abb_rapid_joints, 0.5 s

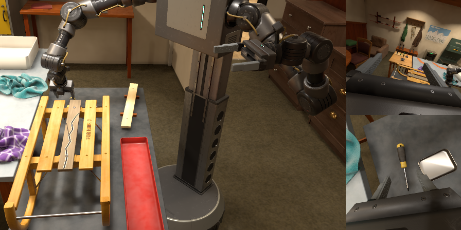R joints 67 40 -123 61 -67 -3 75, 396 -541 836, -34 -32 -88, -68 73 0, 70. L joints 8 56 44 132 -64 4 -88, 475 404 1394, 84 -54 -7, -54 -84 1, 110. Torso joints 916. Base. Camera 1243 825 1744, -67 -51 -54, -65 76 8
T_ROB_R: MoveAbsJ [66.7,40.2,-122.8,61.2,-66.5,-2.7,75.2], vmax, fine, tool0;
T_ROB_R: g_MoveTo 70.0;
T_ROB_L: MoveAbsJ [7.9,55.9,43.8,131.7,-64.1,4.1,-88.2], vmax, fine, tool0;
T_ROB_L: g_MoveTo 110.0;
Set_torso [916.4];
Set_base [0.0,0.0,0.0];

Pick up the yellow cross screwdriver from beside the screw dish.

T_ROB_R: MoveAbsJ [64.0,39.6,-122.9,57.7,-64.2,-2.0,73.9], vmax, fine, tool0;
T_ROB_R: g_MoveTo 60.0;
T_ROB_L: MoveAbsJ [7.9,56.0,43.8,131.7,-64.1,4.0,-88.1], vmax, fine, tool0;
Set_base [0.3,0.0,0.0];
